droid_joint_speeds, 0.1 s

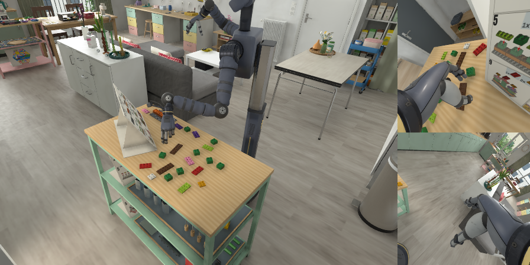R joints 93 44 -54 122 75 -111 67, 460 -167 464, 0 0 -100, 100 0 0, 96, tips 15 -12 123, 21 106 124, 4 106 125, -13 107 122, -28 104 102. L joints -9 31 34 99 -6 -104 80, 285 640 74, 1 0 -100, 42 -91 1, 48, tips 15 -16 125, 24 -78 125, 6 -78 125, -10 -40 66, -21 -39 60. Torso joints 828. Base. Camera -295 1599 893, 30 -76 -57, -92 -38 3

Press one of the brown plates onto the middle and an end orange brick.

[0.01, -0.01, 0.00, -0.01, 0.01, -0.01, 0.00, 0.00, 0.000, 0.000, 0.000, 0.000, 0.000, 0.000, 0.000, 0.000, 0.000, 0.000, 0.000, 0.000, 0.000, 0.000, 0.000, 0.13, 0.19, 0.20, -0.54, -0.02, -0.06, 0.33, 0.51, 0.000, 0.000, 0.000, 0.000, 0.000, 0.000, 0.000, 0.000, 0.000, 0.000, 0.000, 0.000, 0.000, 0.000, 0.000, -0.003, 0.000, 0.000, 0.00]
